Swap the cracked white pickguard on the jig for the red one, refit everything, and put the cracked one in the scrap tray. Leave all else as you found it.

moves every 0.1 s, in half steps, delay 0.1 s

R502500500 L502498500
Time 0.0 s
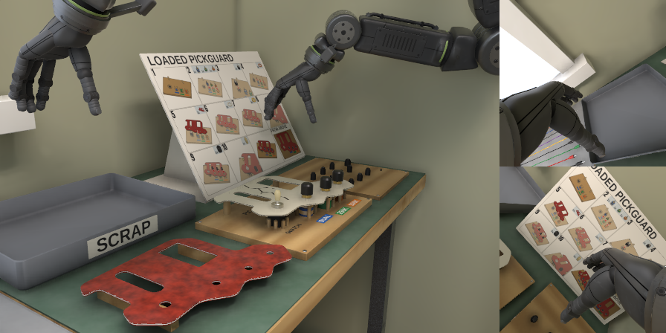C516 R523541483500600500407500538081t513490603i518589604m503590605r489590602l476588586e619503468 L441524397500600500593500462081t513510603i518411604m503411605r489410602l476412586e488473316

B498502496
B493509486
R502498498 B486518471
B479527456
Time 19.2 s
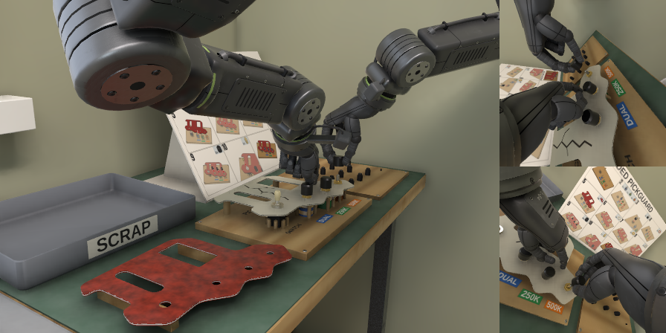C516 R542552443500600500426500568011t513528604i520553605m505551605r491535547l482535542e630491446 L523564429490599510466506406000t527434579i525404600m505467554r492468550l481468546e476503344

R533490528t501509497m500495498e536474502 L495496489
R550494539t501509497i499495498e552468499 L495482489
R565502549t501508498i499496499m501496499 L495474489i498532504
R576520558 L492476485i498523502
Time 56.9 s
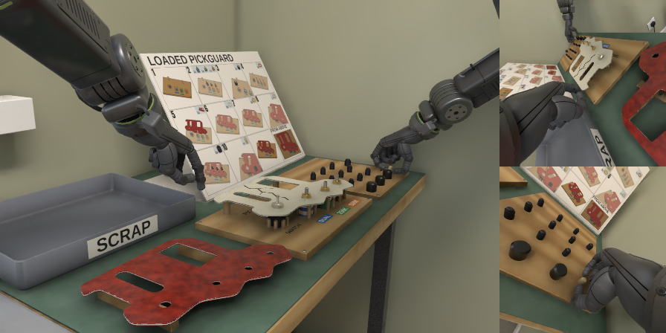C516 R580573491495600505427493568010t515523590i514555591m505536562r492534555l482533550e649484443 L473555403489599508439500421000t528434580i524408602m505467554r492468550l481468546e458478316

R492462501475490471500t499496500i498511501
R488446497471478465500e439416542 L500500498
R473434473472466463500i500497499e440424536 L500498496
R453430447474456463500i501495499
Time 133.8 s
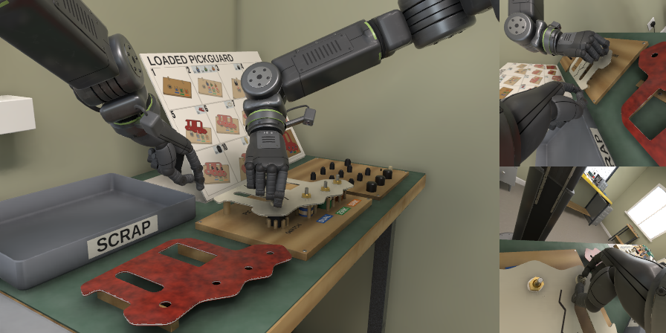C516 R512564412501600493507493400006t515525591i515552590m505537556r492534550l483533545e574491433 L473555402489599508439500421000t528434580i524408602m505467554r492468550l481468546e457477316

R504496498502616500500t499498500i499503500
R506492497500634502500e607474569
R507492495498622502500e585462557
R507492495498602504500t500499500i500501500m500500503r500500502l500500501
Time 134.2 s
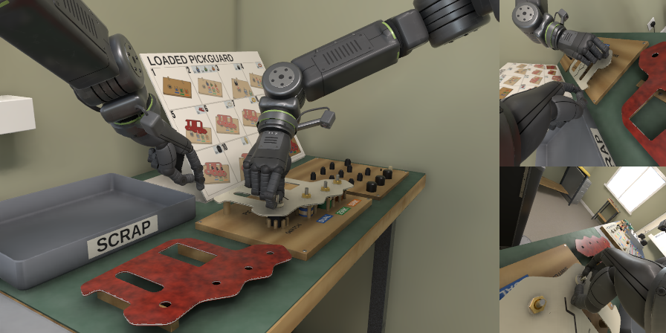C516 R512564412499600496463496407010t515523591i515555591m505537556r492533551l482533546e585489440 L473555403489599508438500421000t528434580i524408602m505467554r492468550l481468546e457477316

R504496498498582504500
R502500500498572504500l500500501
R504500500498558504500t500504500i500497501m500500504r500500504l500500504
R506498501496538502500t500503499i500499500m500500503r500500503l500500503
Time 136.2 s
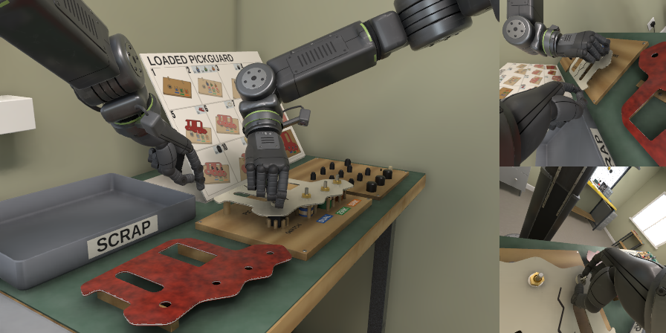C516 R512564412501600493512493401009t515524591i515555591m505537556r492533551l482533546e572491431 L473555403489599508438500421000t528434580i524408602m505467554r492468550l481468546e457477316

Ri500503501m500500505l500500501
R504498500500508500500t500501500i500500501m500500504r500500502l500500501
R504498502500544500500m500500503l500500501e539496530
R504496500502586500500r499500502l500500501
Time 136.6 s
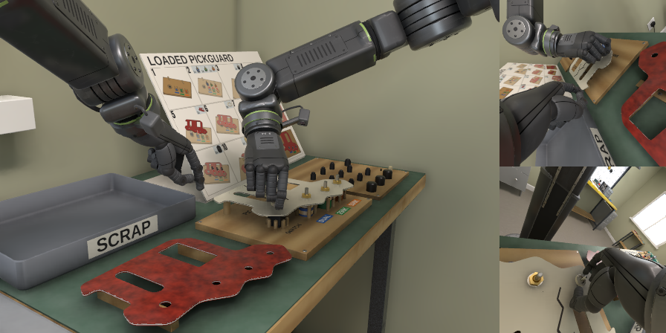C516 R512564412501600493512493401015t514520590i514558591m505536560r492533552l482533547e572491431 L473555402489599508439500421000t528434580i524408602m505467554r492468550l481468546e457477316

R506494499502620500500r499500502l500500503e607482573
R508492497500634502500l500500501
R509492495498622504500l500500501
R506494497495600506500l500500501e552456540
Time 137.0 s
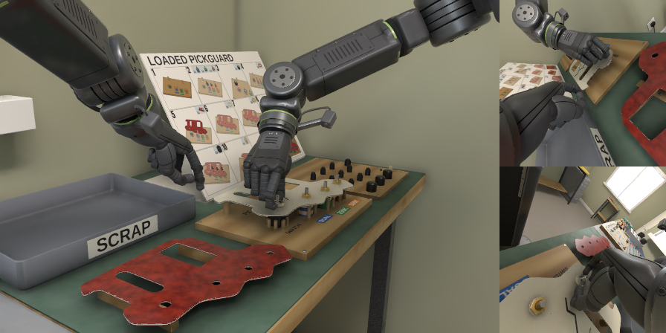C516 R512564412499600496462496408012t514522591i514557592m505536562r491533555l482533549e585489441 L473555403489599508439500421000t528434580i524408602m505467554r492468550l481468546e457477316

R504496498498582504500
R502498500498570504500
R504498502498556502500t500504500i500495500
R504498500498536502500t500502499i500497499e466436500
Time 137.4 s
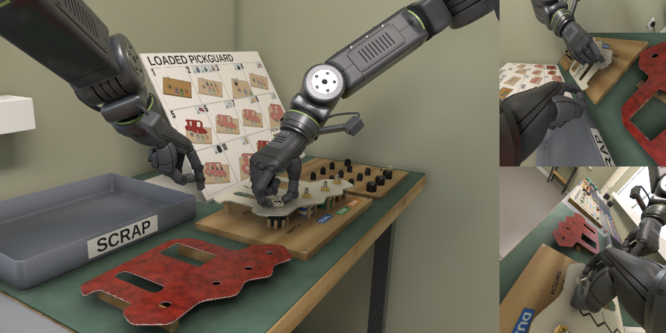C516 R512564412496600497422495438012t514522591i514557592m505536562r491533555l482533550e590480446 L473555402489599508439500421000t528434580i524408602m505467554r492468550l481468546e457477316

R504498498498510502500t500501500i500499500
R503496494498480500500i500499500
R505496494500456500500t500503499i501495499m500500499r500501499l501500499e551594495
R505494492498440500500t501507497i502492496m500500497r500500498l501500498
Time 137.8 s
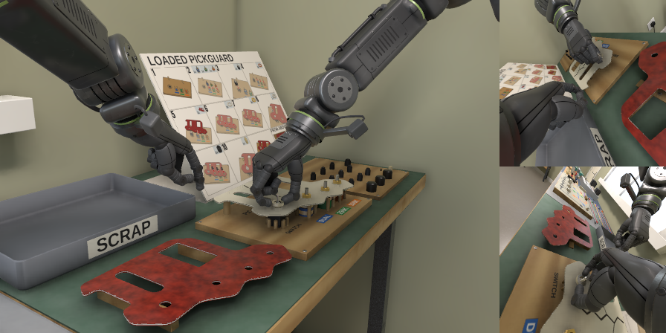C516 R512564413495600497415494447009t514524591i514555592m505536562r491533555l482533550e588475446 L473555402489599508439500421000t528434580i524408602m505467554r492468550l481468546e457477316

R505494494498430500500t501509496i502492496r500500497
R502498498498410500500i501492497m500500497l501500498
R500500500498386500500t501509497m500500497r500500498l501500498e429542448
R500502500498366502500r500500498e390524432
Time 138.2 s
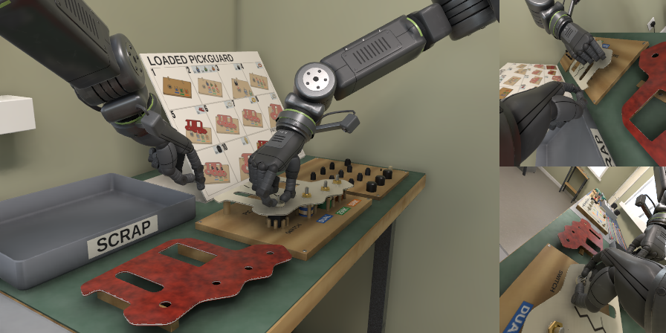C516 R512564412497600496438495422006t515525590i516552591m505536559r491534553l482533548e591488444 L473555403489599508439500421000t528434580i524408602m505467554r492468550l481468546e457477316

R502500498496362502500t500507497i501493497l500500499
R502500498496396502500t500502499i501497499m500500501r500500501l500500501
R502500498498446500500t499499500i501500500
R502500500500518500500t499498500i500501500e511496509
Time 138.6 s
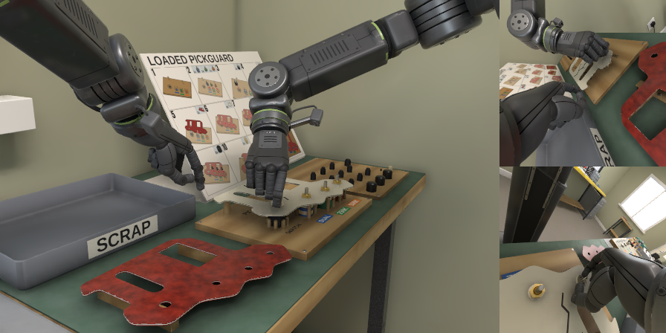C516 R512564412500600494494494400006t515526590i515552591m505536557r492533551l482533546e576491434 L473555402489599508439500421000t528434580i524408602m505467554r492468550l481468546e457477316

R502498502502578500500t499497501i499503500
R504496500502618500500t499497501i499503500
R506494497502634500500t500498500e605472569
R507492495500622502500t500500499i500502500m500500502r500500501l500500501
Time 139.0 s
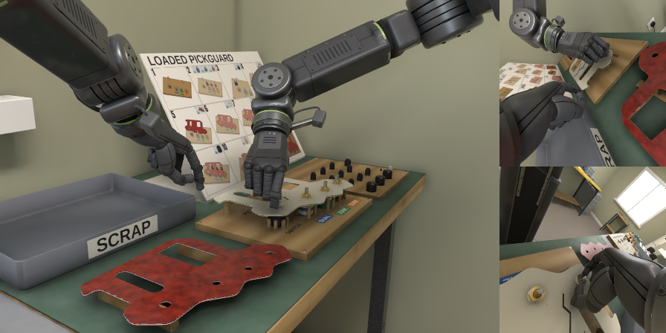C516 R512565412499600494479494402010t514522591i515554591m505537558r492533553l482533548e581490438 L473555402489599508438500421000t528434580i524408602m505467554r492468550l481468546e457477316

R506494497498602504500i500502500m500500503
R504496498498582504500m500500503r500500502l500500501e517442528
R502498500498572504500m500500502l500500501
R504498500498556504500t500504501i500496501m500500502r500500502l500500502
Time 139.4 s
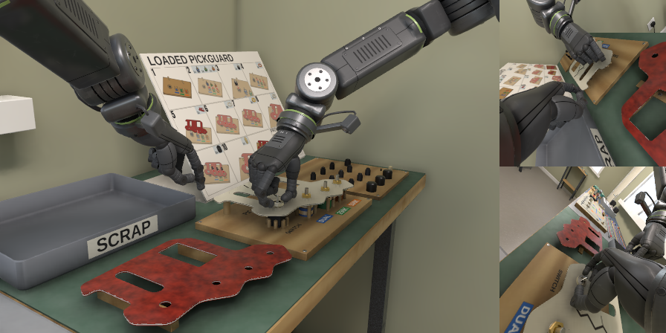C516 R512564412496600497428495431011t514522590i515557591m505536561r492533554l482533549e591484445 L473555402489599508439500421000t528434580i524408602m505467554r492468550l481468546e457477316

R506498501t500502500i500498500m500500501r500501501l500500501
R504498498498506502500t500501500i500499500
R505496494498476500500i500498500
R505496492498454498500t500503499i501495498m500500499r500500499l501500499e553600493
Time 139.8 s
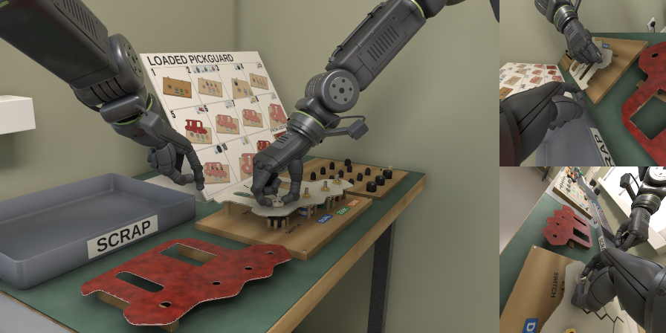C516 R512564413494600497414494449008t514524590i515555591m505536562r492534555l482533550e586473446 L473555402489599508439500421000t528434580i524408602m505467554r492468550l481468546e457477316

R505494492498438500500t501507497i502492496m500500497r500500497l501500498
R505494494498426500500t501509497i502492496
R500498500498402500500t501509497i501493497m500500497l500500498
R500500502498380500500m500500497r500500498l500500498e421542446
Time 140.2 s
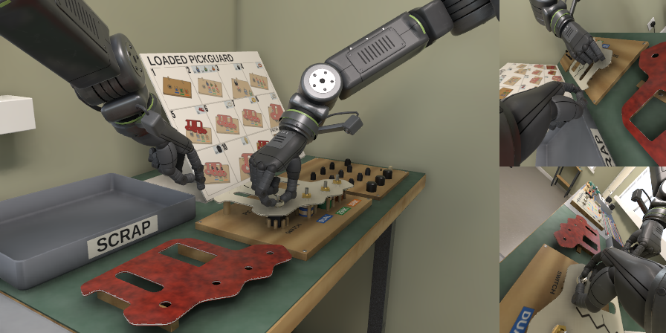C516 R512564412496600496431495428005t514526589i516551590m505536560r492534553l482533548e592486445 L473555403489599508439500421000t528434580i524408602m505467554r492468550l481468546e457477316

R500502500498362500500i501492496r500500498e385520428
R502500496496368502500t501505498i501494498
R502500496496406502500t500501500i501498500m500500501r500500501l500500501
R502500498498448500500t499499500i500501500m500500502
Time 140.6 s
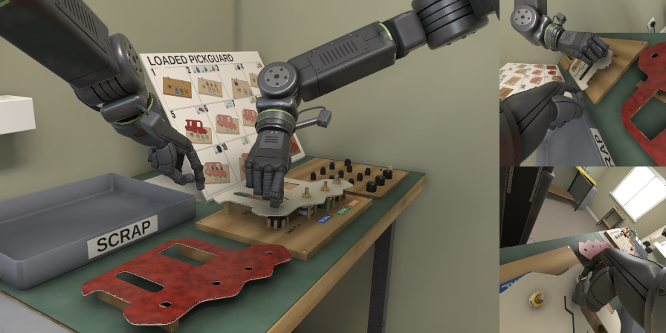C516 R512564412500600494489494401005t515527590i515552591m505536557r492534551l482533546e579491436 L473555402489599508439500421000t528434580i524408602m505467554r492468550l481468546e457477316

Rt499499500i500502500
Rt499498501i499503500
Rt500497500i500503500
Rt500496500i500504500
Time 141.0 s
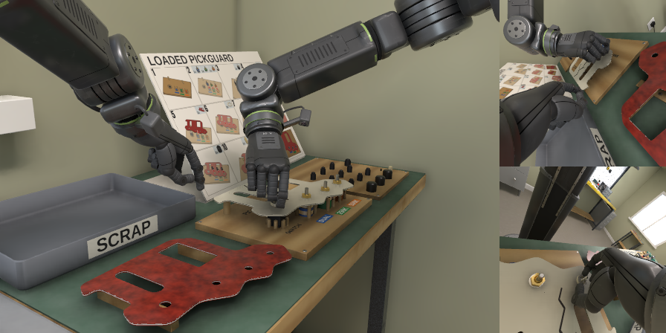C516 R512564412501600493511493401008t514525590i515554591m505536559r492534552l482533547e573491431 L473555403489599508438500421000t528434580i524408602m505467554r492468550l481468546e457477316

Ri500504500m500500501r500500501l500500501
Ri499503501m500500502r500500502
Rt500499500m500500503l500500501 L508496503
Rr500500502l500500501 L517492508
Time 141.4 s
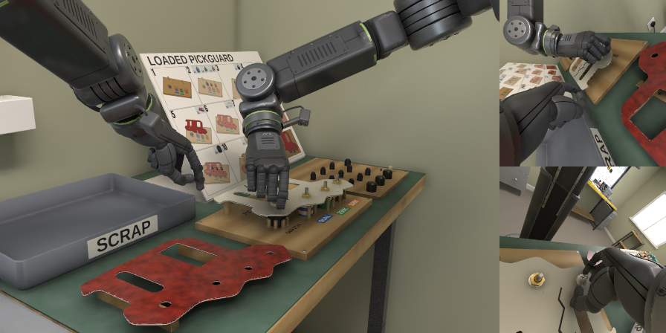C516 R512564412501600493512493401014t514521590i515558591m505536560r492534553l482533548e572491431 L473555402489599508439500421000t528434580i524408602m505467554r492468550l481468546e457477316

Rt500504500i500496500l500500502 L532488517
Ri500495500 L547486527
Rt500504500i500495500 L561490534
Ri500495500 L566500539e506502555
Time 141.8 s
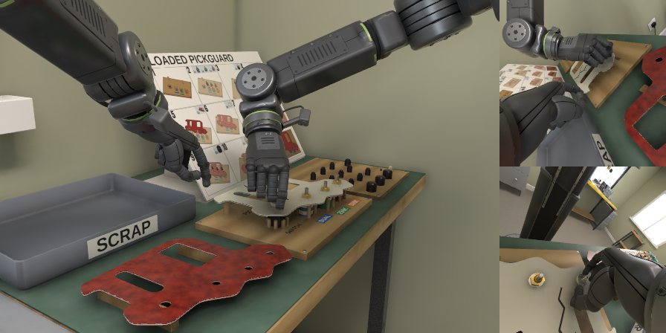C516 R512564412501600493512493401010t514523590i514556592m505536562r492534555l482533550e572491431 L476554404489599508439500421000t528434580i524408602m505467554r492468550l481468546e457477318

Rt500502500i501495500 L563512537
Rt500501500i500499500 L551522529
Rt500500499i500498498l501500499 L538530520
Rt501502498i501496497m500500498r500500498l501500498 L523532510
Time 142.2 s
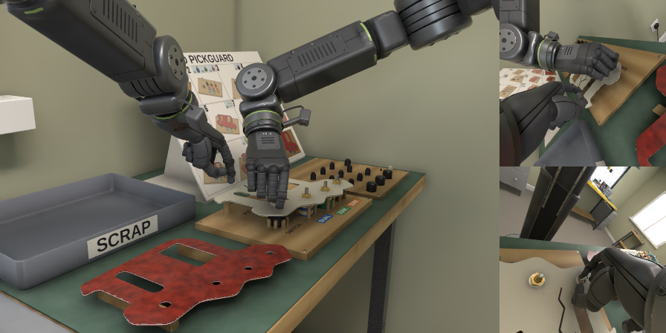C516 R512564412501600493512493401007t514525590i515552592m505536562r492534555l482533550e572491431 L484555410489599508439500421000t528434580i524408602m505467554r492468550l481468546e458477326

Rt500505498i501493497m500500497 L512532505
Rr500500497l500500498 L506530501
Rt500506498i501493498m500500497l500500498 L502530496
Rt501506498r500500498 L502528496
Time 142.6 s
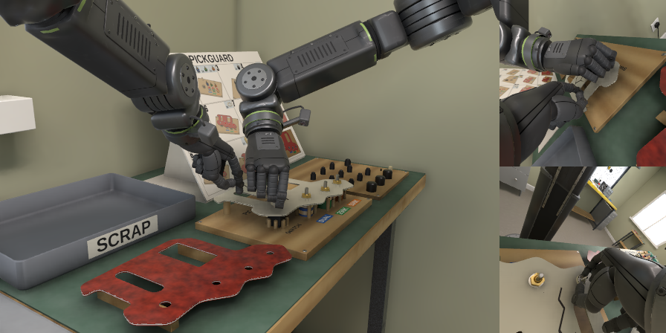C516 R512564412501600493512493401006t514525590i515551591m505536559r492534553l482533548e572491431 L488560412489599508439500421000t528434580i524408602m505467554r492468550l481468546e460480329

Rm500500497r500500498l501500498 L500528496
Rr500500498 L501530494i501500500
L499532494i501503501
Rm500500498r500500498l500500498 Li502506502
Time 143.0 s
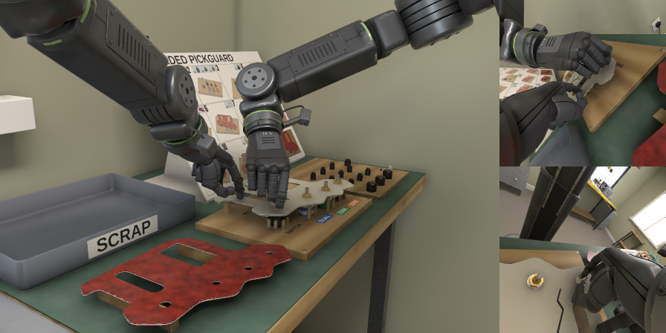C516 R512564412501600493512493401005t514525590i515551592m506536556r492534551l483533546e572491431 L488563411490599510439502421000t528434580i523404601m505467554r492468550l481468546e460482328

hold
L502522500i503508503
Rm500501498r499501499l500501499 Li503509504
Li503511505
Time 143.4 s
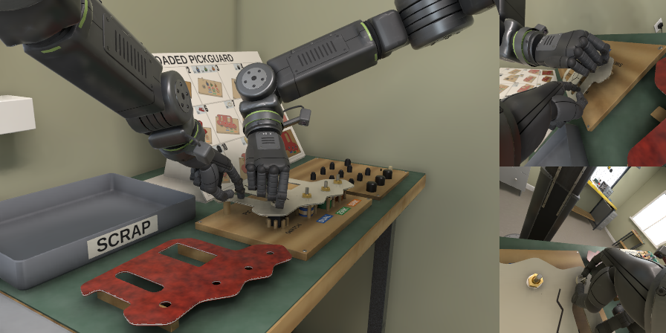C516 R512564412501600493512493401005t515525590i515551592m506536554r492533549l482533544e572491431 L487564411492599512439505421000t528434580i523399598m505467554r492468550l481468546e460483327

Li503512505
Li503514506
Rr500501499l500501499 Li503515506
R502500504 Li503516506
Li504517506
Li504518507
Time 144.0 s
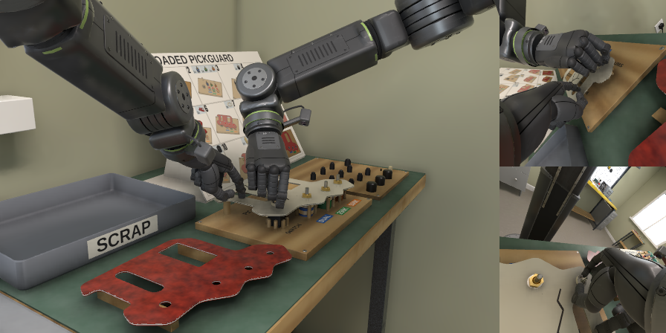C516 R512564412501600493512493401006t515525590i515551592m506537553r491535548l482535543e572491431 L487564411493599512439505421000t528434580i523399598m505467554r492468550l481468546e460484327

Li504519507
Li504520507
Li503521507
hold
Li503522507
R502498502 L500522496i503523507
Li503524507
R502496502 Li503525507
R502494502 Li502526507
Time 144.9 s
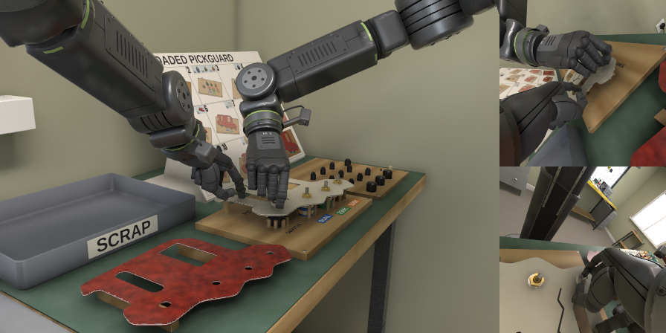C516 R512564412501600493512493401006t515526590i515551592m506537553r491535547l482535543e572491431 L488564412493599513439506421000t528434580i524401599m505467554r492468550l481468546e461484328

Li502527507
R502494502 Li502528507
R502494502 Li502529507
R500494500 Li501529507
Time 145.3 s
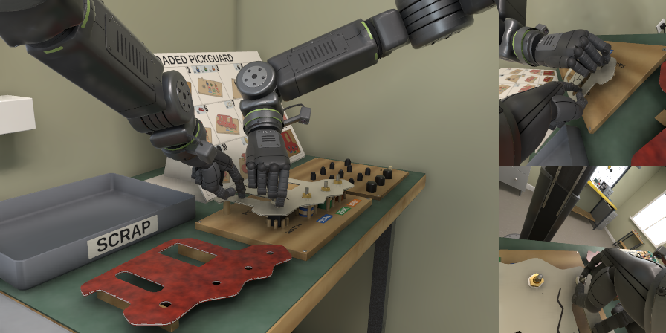C516 R512564412501600494512493401006t515526590i515551592m506537553r491535547l482535543e572491431 L488564412493599513439506421000t528434580i524403600m505467554r492468550l481468546e461484328

R500494500 Li501530506
R500494500 Li501531506
R502494500 Li501532506
R502494500
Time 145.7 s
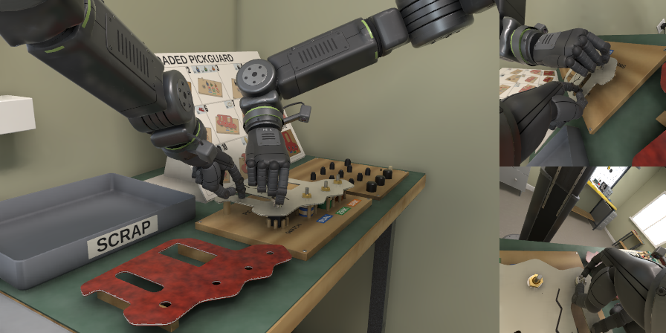C516 R512563412501600493512493401006t515526590i515551592m506537553r491535547l482535543e572491432 L488564412493599513440506421000t528434580i525404600m505467554r492468550l481468546e460484328

Li500533506
hold
R500498500
hold
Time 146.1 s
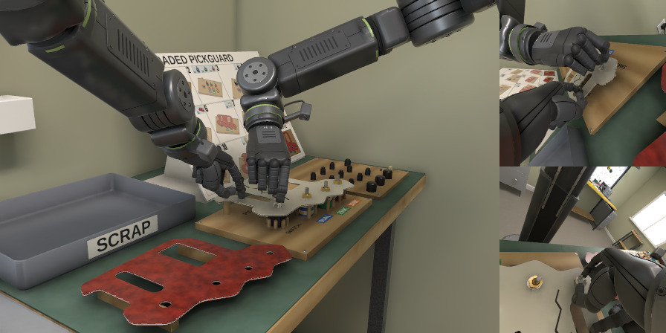C516 R512562412501600493512493401006t515526590i515551592m506537553r491535547l482535543e573490432 L488563412493599513440506421000t528434580i525405601m505467554r492468550l481468546e460483327

Li500532505
hold
Li499533505
hold
hold
R500500500
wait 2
R500498500
R500494500t501505499r500501499
R500490500t501504499
R500484500
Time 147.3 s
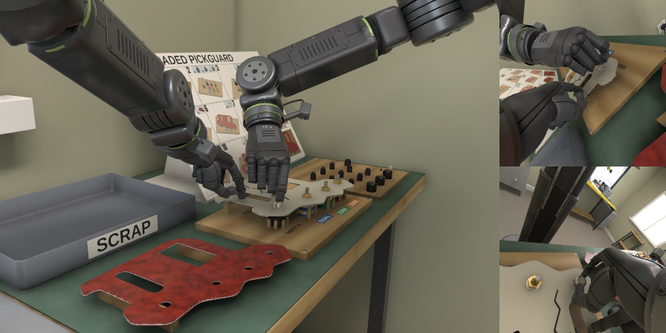C516 R512562412501600493512493401006t515526590i515551592m506537553r491535547l482535543e573490432 L488563412493599513439506421000t528434580i525406601m505467554r492468550l481468546e460484327

R500480500i501495497e501484510
R500476500500502500500t500507497i501495498
R504476504500514500500 Li498532504
R507474513500528500500i500496499
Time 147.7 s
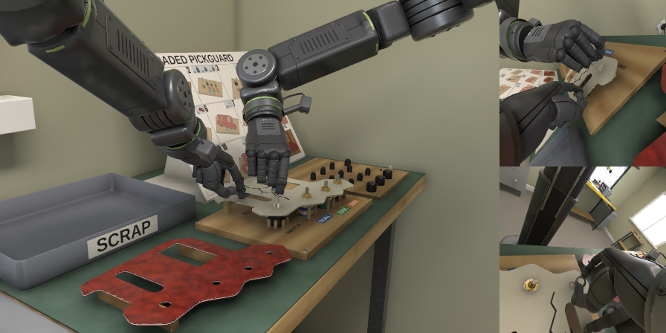C516 R512559412501600494511494401006t515525591i516549590m506537553r492536547l482535543e573488433 L488563412493599513439506421000t528434580i525406601m505467554r492468550l481468546e460484327

R513478526502544500500t501506497
R524480545504556500500 Li498533504
R533484566512566499500e589470557
R545486587519574496500e594454560
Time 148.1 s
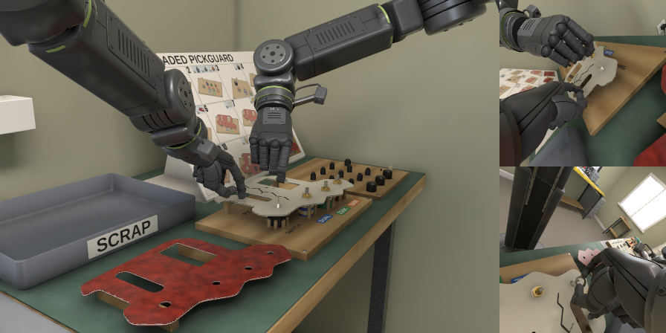C516 R514555415500600495493495400006t515525591i515549591m506537553r492536547l482535543e580486439 L488563412493599513439506421000t528434580i524407601m505467554r492468550l481468546e460484327

R554488604523578492500
R558490615525578489500 L493526491
R560494621526578485500 L493514491
R559496625524578482500t501507496i501497499 L493500491e497480512
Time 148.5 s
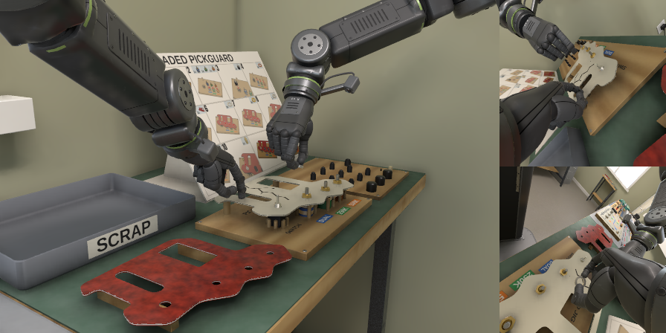C516 R522553432504600507450508414006t515525591i515549591m506537553r492536547l482535543e595479448 L488563412493599513439506421000t528434580i524407602m505467554r492468550l481468546e460484327

R559498627522578480500 L493484491
R559500627518578480500e539456514 L495476493
R561502627514578481500 L502476498493500507500i498523501
R563502627510578485500 L513476509497498506500i501498500
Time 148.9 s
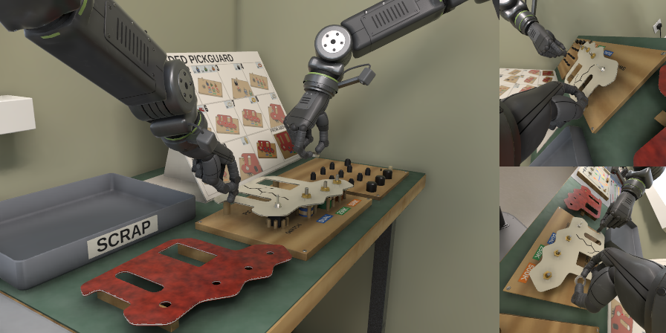C516 R531553450517598513424521438006t515525591i516549591m506537553r492536547l482535543e604472452 L488561411491599510439503421000t528435580i524430606m505467554r492468550l481468546e460481328

R565504627507578491500 L528482521498496504500i502483499
R569508630505578494500 L537490528i502480497
R569512632502580498500 L541498532500494500500i499485497
R567514632502578500500e518512500 L535506530500494500500i499491497
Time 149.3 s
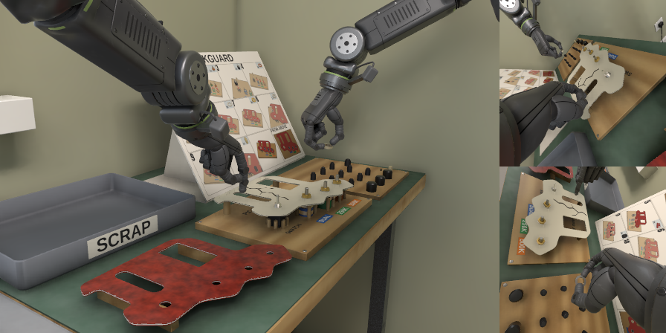C516 R542554472529596506407529480006t515525591i516549591m506537553r492536547l482535543e610469453 L491558414489599508440500420000t528434580i526415604m505467554r492468550l481468546e460480330

R567518630502578500500e506518499 L530512523500494500500i499494498
R565522625502578500500e492524497 L523516514
R560528617502578500500 L513520507
R556534604502578502500 L506522501
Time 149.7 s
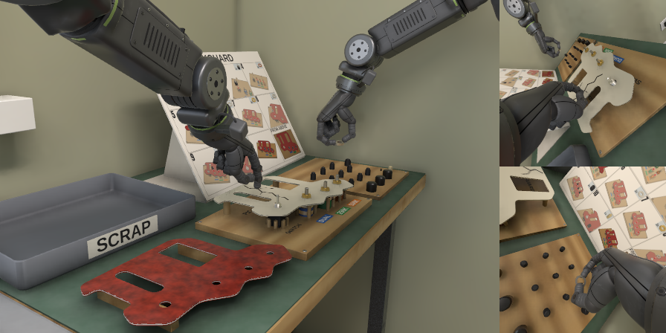C516 R552557492529596494406529520006t515525591i516549591m506537553r492536547l482535543e613471453 L495560418489599508442500418000t528434580i524408602m505467554r492468550l481468546e462482335

R546536583507576511500 L502526496
R538540560516572522500 L501528494
R526538537525564529500 L499528492
R518534518531554533500e526488505 L497532492
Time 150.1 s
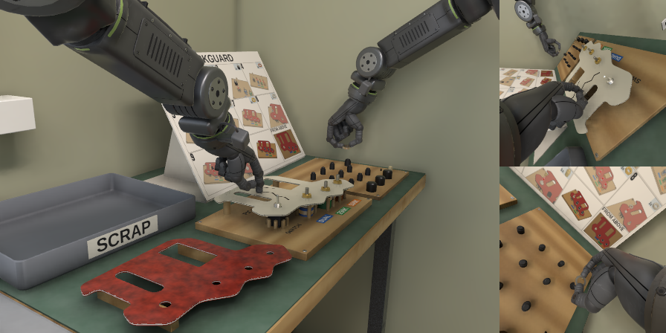C516 R558562504521597487418525552006t515525591i516549591m506537553r492536547l482535543e612476452 L496563419489599509442501418000t528434580i524405601m505467554r492468550l481468546e463484336

R508528505531536533500e524484502 Li501502501
R503522494527518533500 L498526498i501507503
R499514490519506526500 Li502511505
Re533520495 Li502513506
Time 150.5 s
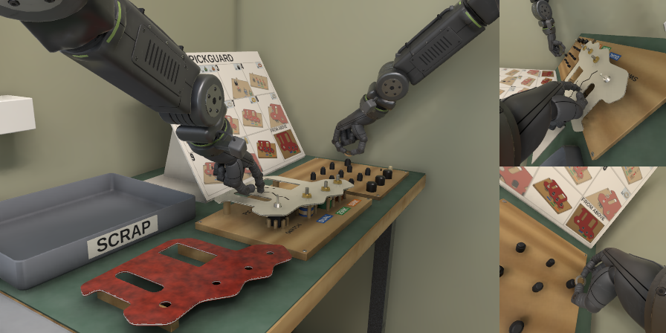C516 R560567507503600500431502573006t515525591i516549591m506537553r492536547l482535543e617475452 L495564418491599511442504418000t528434580i523398597m505467554r492468550l481468546e463485335

R500502496505500509500i500497500 Li502515507
Li502515507
R500500500502500502500
hold
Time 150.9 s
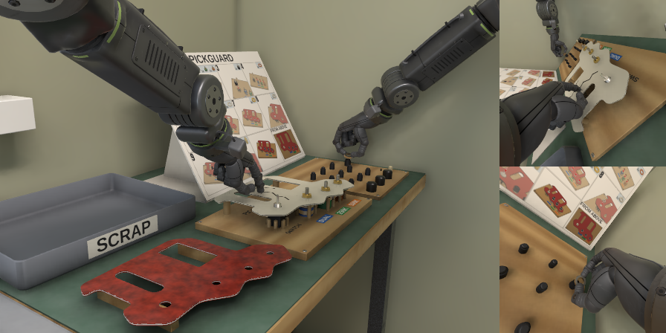C516 R560567506496600505432494573006t515525590i515550593m506537553r492536547l482535543e621477452 L496564418492599512443505418000t528434580i523399598m505467554r492468550l481468546e463485335

Li503515506
R500500502 Li503516506
Li503517506
Ri500495498 Li503518506
Re511514495 Li502518506
